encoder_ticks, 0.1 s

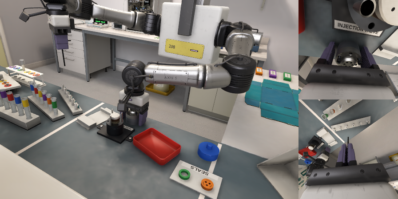R joints 102 40 -88 80 98 -101 -113, 603 -270 239, 0 0 -100, -44 -90 0, 3. L joints 80 16 -90 84 80 -86 71, 552 15 15, 0 0 -100, 4 -100 0, 68. Torso joints 221. Base. Camera 1070 363 414, -78 -43 -46, -51 86 6
3211,2506,1043,2953,3159,900,757,3,2957,2226,1023,3000,2963,1068,2852,68,221,0,0,2048

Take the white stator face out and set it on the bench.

3211,2506,1043,2952,3159,900,757,0,2967,2227,1031,3005,2972,1056,2854,68,221,0,0,2048
